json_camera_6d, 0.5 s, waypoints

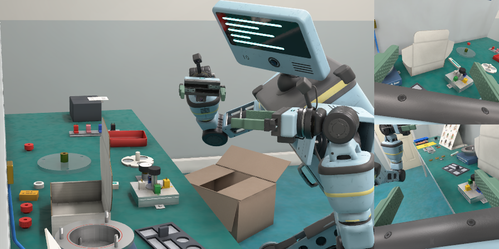R 47 -86 1867, 1 34 -94, -100 -6 -3, 110. L 126 -12 1373, -93 -6 35, 36 -16 92, 110. Base. Camera 659, 3 -96 -27
{"right": {"position": [0.047, -0.086, 1.867], "rotation": [0.063, -0.938, -0.340, -0.998, -0.056, -0.032], "gripper": 0.110}, "left": {"position": [0.126, -0.012, 1.373], "rotation": [0.002, -0.986, -0.169, 0.355, -0.158, 0.921], "gripper": 0.110}, "base": [0.000, 0.000, 0.000]}

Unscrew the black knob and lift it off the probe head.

{"right": {"position": [0.047, -0.086, 1.867], "rotation": [0.063, -0.938, -0.340, -0.998, -0.056, -0.032], "gripper": 0.110}, "left": {"position": [0.125, -0.012, 1.373], "rotation": [0.001, -0.986, -0.169, 0.356, -0.158, 0.921], "gripper": 0.110}, "base": [-0.012, 0.053, -0.021]}
